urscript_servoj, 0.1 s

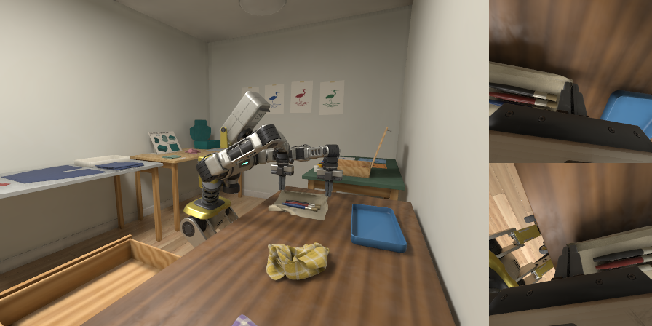R joints 121 -9 -100 98 -60 73 10, 272 121 857, 0 0 -100, 100 -2 0, 2. L joints 94 25 -82 79 92 -100 -37, 509 113 858, 0 0 -100, 100 -2 0, 2. Torso joints 239. Base. Camera 669 -1086 1203, -45 88 -17, 89 46 0
servoj([2.1196, -0.1563, -1.7445, 1.7079, -1.0470, 1.2702, 0.1823]) # right
rq_move(251) # right
servoj([1.6427, 0.4394, -1.4350, 1.3751, 1.6054, -1.7456, -0.6479]) # left
rq_move(250) # left
set_torso([0.239])
set_base([0.000, 0.000, 0.0000])

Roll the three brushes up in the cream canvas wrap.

servoj([2.1289, -0.1188, -1.7309, 1.7366, -1.0323, 1.2843, 0.1748]) # right
rq_move(248) # right
servoj([1.6578, 0.4077, -1.4273, 1.3487, 1.6064, -1.7560, -0.6422]) # left
rq_move(248) # left
